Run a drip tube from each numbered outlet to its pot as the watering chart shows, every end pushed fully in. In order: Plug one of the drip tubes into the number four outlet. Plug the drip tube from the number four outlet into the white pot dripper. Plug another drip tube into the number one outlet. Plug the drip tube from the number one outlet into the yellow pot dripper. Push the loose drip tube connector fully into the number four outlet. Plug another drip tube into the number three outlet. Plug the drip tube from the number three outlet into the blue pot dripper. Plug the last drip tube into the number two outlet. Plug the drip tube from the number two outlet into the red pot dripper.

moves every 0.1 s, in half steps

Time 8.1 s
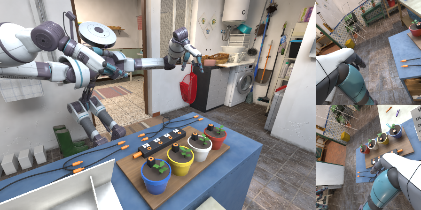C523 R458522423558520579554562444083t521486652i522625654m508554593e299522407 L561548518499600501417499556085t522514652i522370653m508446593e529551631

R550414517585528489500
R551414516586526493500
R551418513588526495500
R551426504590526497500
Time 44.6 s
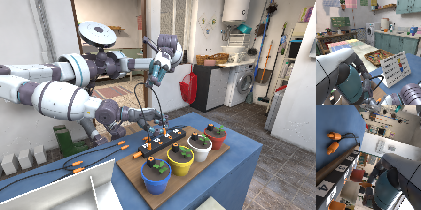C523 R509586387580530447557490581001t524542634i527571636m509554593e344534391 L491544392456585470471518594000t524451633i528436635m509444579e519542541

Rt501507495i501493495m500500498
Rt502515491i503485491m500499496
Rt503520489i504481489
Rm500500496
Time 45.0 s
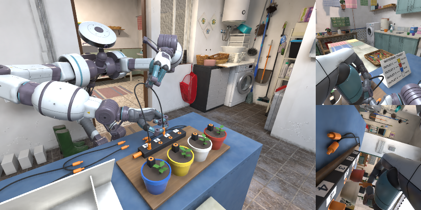C523 R509586387580530447557490581000t524544632i527569634m509554590e344534391 L491544392456585470471518594000t524451633i528436635m509444579e519542541

Rt504520491i504482490m500500496
Rm500500496
Rm500500496
hold
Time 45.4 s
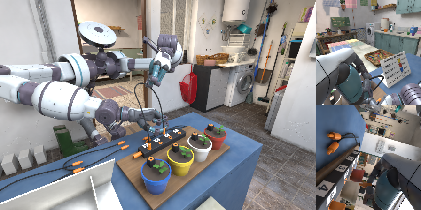C523 R509586387580530447557490581000t524544632i527569635m509554585e344534391 L491544392456585470471518594000t524451633i528436635m509444579e519542541

Rm500500496
hold
Ri504481489m500501497
R499498501
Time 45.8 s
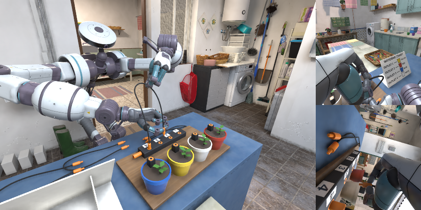C523 R509586387580530447557490581000t524544632i527569635m509554581e344534391 L491544392456585470471518594000t524451633i528436635m509444579e519542541

hold
Rm500501498
hold
hold
R509490508503504503500 L507490504501498496500
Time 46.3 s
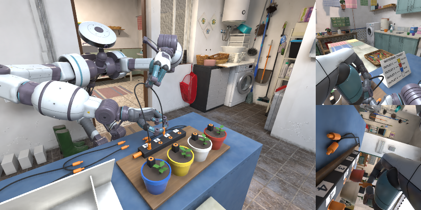C523 R509586387580530447557490581000t524544632i527569635m509556578e344534391 L491544392456585470471518594000t524451633i528436635m509444579e519542541

R516480515507508504500 L513482507501498493500
R519470518507512504500 L517474511503498491500
R519468518510518507500 L520480511504498490500
R523460516513522510500 L521484506504498487500
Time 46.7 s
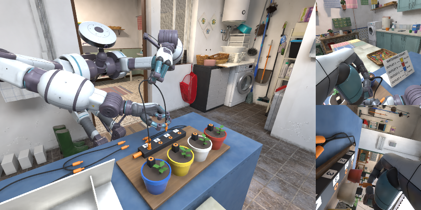C523 R512582391575535444563487576000t524544632i527569635m509556578e352516395 L495540394461588471471518594000t524451633i528436635m509444579e519537542

R527454518516526509500 L524488506504498484500
R536448520514524508500e580368567 L533490506505496483500
R547438520510520507500e578388569 L541492500506496479500e491462497
R560442504 L548494485506496476500e484462482
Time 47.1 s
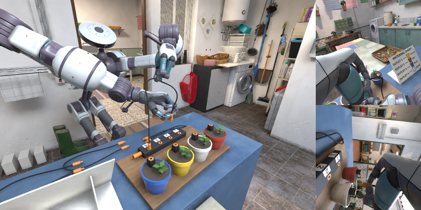C523 R519572394564545437575484564000t524544632i527569635m509556578e367491406 L502538395472592474471518594000t524451633i528436635m509444579e518532542

R569456483501506501500 L553494467506496476500e474462464
R568482454 L555498448506494476500e463468449
R566500439 L553500435508494474500e450466434
R556524435 L551506435508494474500e446476427
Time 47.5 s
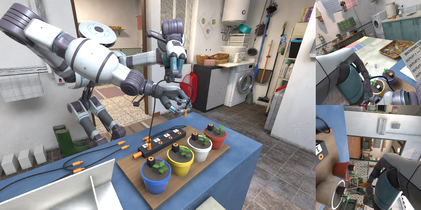C523 R532566387561546436577484562000t524544632i527569635m509556578e378490408 L513538386488597478472518594000t524451633i528436635m509444579e511525532

R549536439 L548510438508494474500e441478428
R533540457 L540520455505496480500e458490449
R518542478 L526526472502496483500e477490475
R505528494 L514524491e496494493
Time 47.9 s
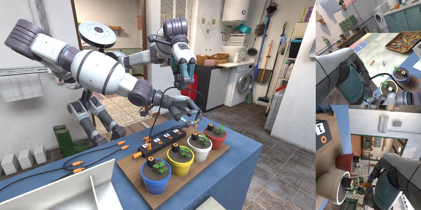C523 R539574377561546436577484562000t524544632i527569635m509556578e384502404 L522542377502598483472517594000t524451633i528436635m509444579e502522521

L504508498500498494500
hold
hold
hold
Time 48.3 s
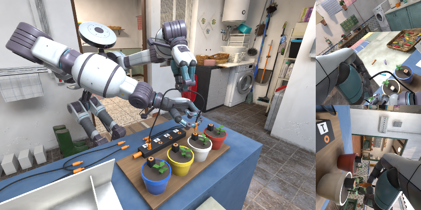C523 R540575378562545436577484562000t524544632i527569635m509556578e384504403 L523542377504598483471518594000t524451633i528436635m509444579e502522521

hold
hold
R500504500
R500508500
R501510499
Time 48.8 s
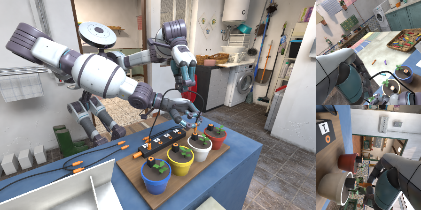C523 R540576378562545436577484562000t524544632i527569635m509556578e384505403 L523543377504598483471518594000t524451633i528436635m509444579e502522521

R501510499
R500512500
R500512500
R500510500
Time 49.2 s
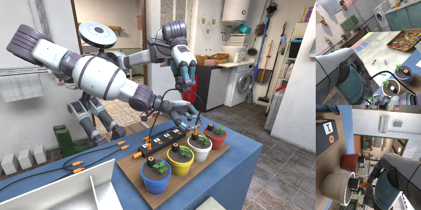C523 R540579377562545436577484562000t524544632i527569635m509556578e385506403 L523543377504598483471518594000t524451633i528436635m509444579e502522521

R500510500
hold
hold
hold
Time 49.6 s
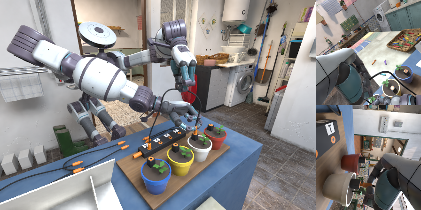C523 R540579378562545436577484562000t523544632i527569635m509556578e385507402 L523542377504598483471518594000t524451633i528436635m509444579e502522521

hold
R500506497
hold
R498508496
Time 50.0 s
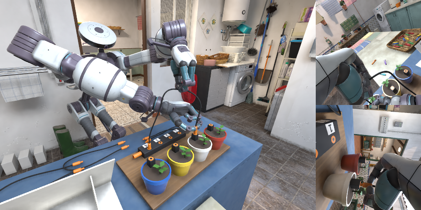C523 R540580377562545436577484562000t523544632i527569635m509556578e385507402 L522543377504598483471518594000t524451633i528436635m509444579e502522521

R497508497
R498512496
R498514496
R497514494
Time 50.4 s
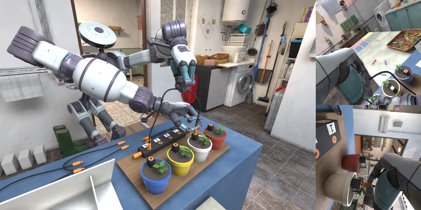C523 R540580377562545436577484562000t523544632i527569635m509556578e385508402 L522542377504598482471518594000t524451633i528436635m509444579e502522521

R497516494
R497518494
R497520494
R498522493
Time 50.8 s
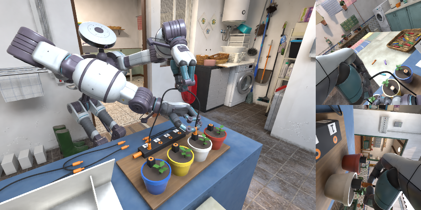C523 R540581377562545436577483562000t523545632i527569635m509556578e385508402 L522542377505598482471518594000t524451633i528436635m509444579e502522521

R498524493
R498526493t506518491i504481487
R497528494
R498530493 L501504496
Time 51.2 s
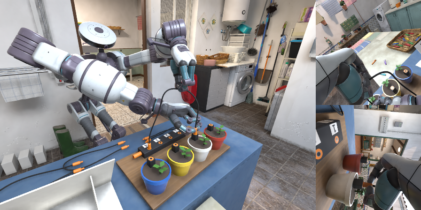C523 R540582377562545436577483562000t524545632i528570634m509556578e385509402 L522542377505598482471518594000t524451633i528436635m509444579e502522521

R497528494
R497530494t503519490i503481489
R497532494
R501504496500500500500
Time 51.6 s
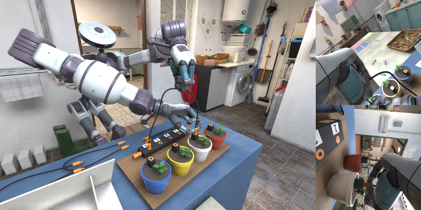C523 R540582377562545436577483562000t522545631i528570634m509556578e386509401 L522542377505598482471518594000t524451633i528436635m509444579e502522521

R498500496
hold
R496504496499500501500
hold
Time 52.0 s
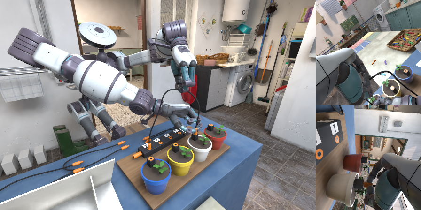C523 R540582377562545436577483562000t522545631i529570635m509556578e385508402 L523543377504598483471518594000t524451633i528436635m509444579e502522521

R498504496
hold
R496504496t503513494i501486492
R497504497t501504498i500495498
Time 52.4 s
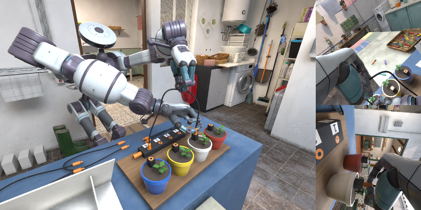C523 R540582377562545436577483562000t522545631i528570635m509556578e386508402 L522543377504598483471518594000t524451633i528436635m509444579e502522521

Rt501500500i501500500
R500502497t500499500i501500500
Ri501500500
Rt501499500
R500502497501500499500t500497500i500502500
